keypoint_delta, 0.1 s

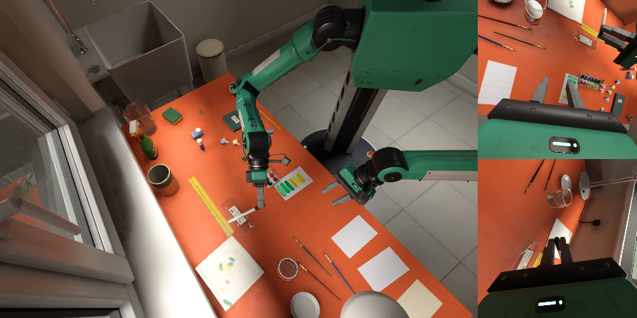R 7 799 303, 2 63 -78, -1 -78 -63, 12. L 231 766 308, -53 85 -5, -61 -34 72, 38. Camera 970, -7 85 52, 100 8 0

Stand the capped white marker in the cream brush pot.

R456490483498485487491504504 L507498499501501500501501500
